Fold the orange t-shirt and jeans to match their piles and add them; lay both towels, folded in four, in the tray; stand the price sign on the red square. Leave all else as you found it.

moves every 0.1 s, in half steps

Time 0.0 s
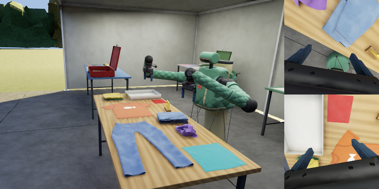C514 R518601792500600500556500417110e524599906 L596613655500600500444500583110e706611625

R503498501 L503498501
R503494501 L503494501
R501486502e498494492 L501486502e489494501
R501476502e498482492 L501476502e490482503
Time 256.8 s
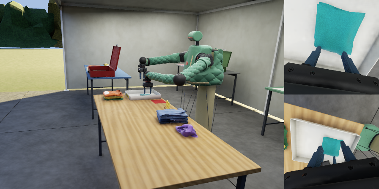C514 R502610866500600500570500572050e520571990 L518649830500600500595500531059e592584728

R499486510500478500500 L503540501
R499488507500482500500 L503534501
R500492504500486500500 L503526501
R501494502500492500500 L503518498
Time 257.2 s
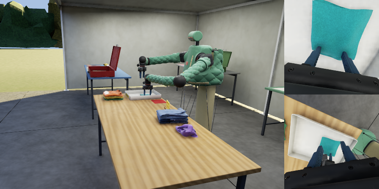C514 R501608868500600499560500580050e521569992 L518656831500600500595500531059e592588729

R503496501501496502500 L503510498
R503496498
hold
hold
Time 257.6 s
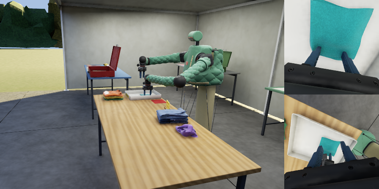C514 R502608868499600500559501581050e521569992 L519657831500600501595500531059e593589729

L502484499
L502464499e489482501
L502442499
L502424499
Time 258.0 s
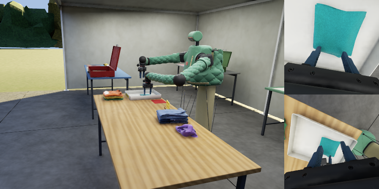C514 R501608868499600500559501581050e520569992 L518648831500600501595500531059e592585728

L503420498
L502422496
L504424491
L503426485e496464493
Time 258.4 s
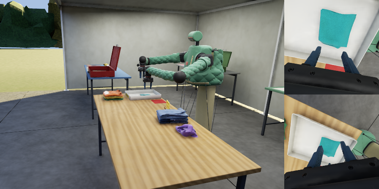C514 R502608868499600500559501581050e521569992 L519631829500600501595500531059e591578726

L506426478e502460487
L508428473
L508428466
L508428461
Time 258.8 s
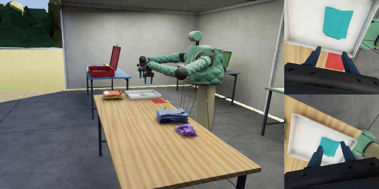C514 R502608868499600500559501581050e521569992 L520616823499600501595500531059e594569722

L509438463
L507446464
L507458471
L504472479
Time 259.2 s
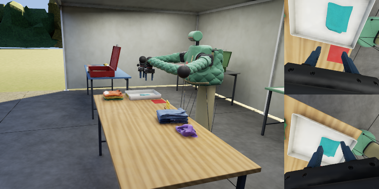C514 R502608868499600500559501580050e521569992 L521605816500600501595500531059e598563717

L503484489
hold
hold
hold
B500502500
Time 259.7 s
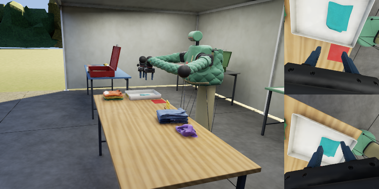C514 R502608868499600500559501581050e521569992 L521604815500600501595500531059e599562716

B500505500
B500509500
B500514500
L504498495500500500500 B500518499
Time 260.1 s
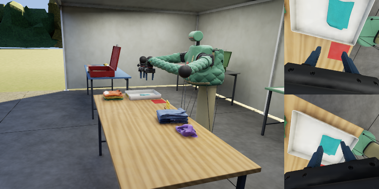C514 R503608864499600500559501581050e522569988 L522604811500600500595500531059e600562712

B500522499
B500526500
B500529500
B500533500
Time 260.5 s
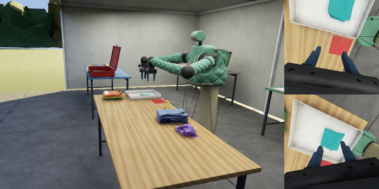C514 R507608852499600500559501580050e525569978 L526605799500600500595500530059e603562702

B500537500
B500540500
B500544500
B500546500
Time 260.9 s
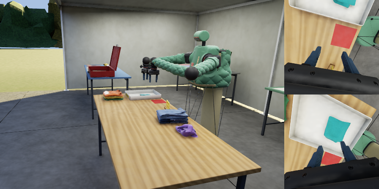C514 R512608835499600500559501580050e531569961 L532605782500600500595500530059e608562686

B500550500
B500553499
B500555499
B500557500
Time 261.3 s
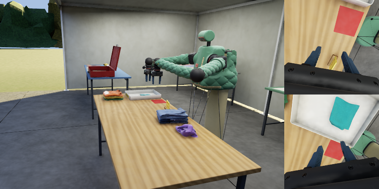C514 R520608813499600500560501580050e538569939 L539605760500600500595500530059e615562664

B500559500
B500560500
L501496502 B500564500
B500564499
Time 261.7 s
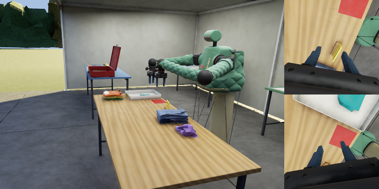C514 R528608787499600500560501580050e546569914 L547604734500600500595500530059e623562639

B500567499
B500566500
B500569500
B500569499
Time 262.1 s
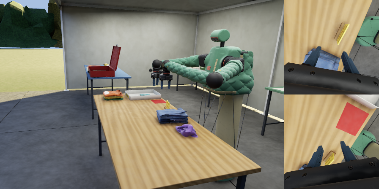C514 R537608759499600500560501580050e556569886 L556604706500600500595500530059e632562610

B500568500
B500568500
B500569499
B500568500
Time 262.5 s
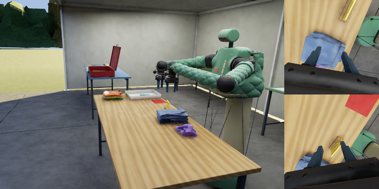C514 R546608730499600500560501580050e565569858 L565604677500600500595500530059e641562582

B500567500
B500567499
B500566499
B500564500
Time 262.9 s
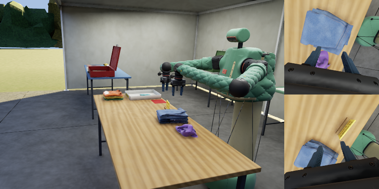C514 R555608703499600500560500580050e574569830 L574604650500600500596500530059e649562554

B500562500
B500561500
B500558500
B500556499
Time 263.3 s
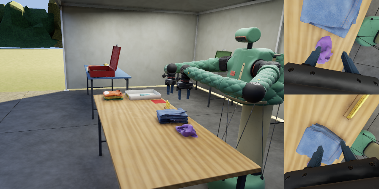C514 R563608677499600500560500580050e582569804 L582604624500600500596500530059e657562528

B500554499
B500551500
B500549500
B500545500
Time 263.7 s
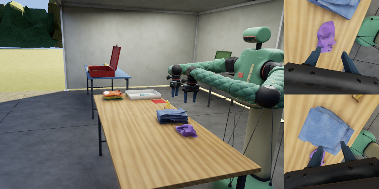C514 R569608659499600500560500580050e589569783 L587604606500600500596500529059e664562506

B500543499
B500538499
B500535500
B500532500
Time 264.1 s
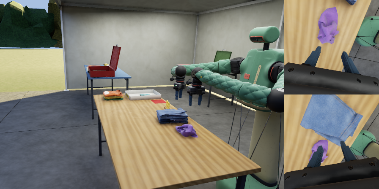C514 R574608641499600500560500580050e594569766 L593604588500600500596500529059e669562490

B500528500
B500525500
B500520500
B500516500
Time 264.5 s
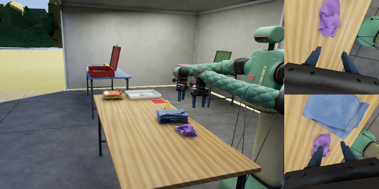C514 R577608631499600500560500580050e598569756 L596604578500600501596500529059e672562479

B500512500
B500508500
B500504499
hold
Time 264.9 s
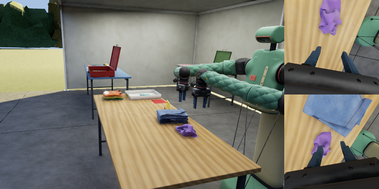C514 R578608628499600500560500580050e599569752 L597604575500600500596500529059e673562476

hold
hold
hold
hold
